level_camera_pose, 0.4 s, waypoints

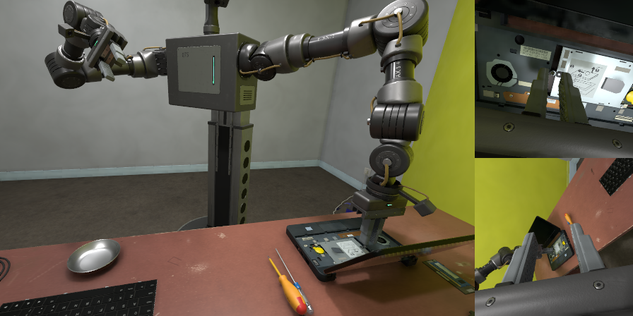R -300 -27 572, 54 47 -70, -63 77 3, 40. L 341 342 447, 0 100 -1, -97 -1 -23, 14. Camera 389, 2 32 95, 100 -5 0
R425493393554547430437577503040 L585585362500600499403499477014

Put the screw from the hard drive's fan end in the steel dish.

R425493393554546429437577503041 L585591362500600499403500477014
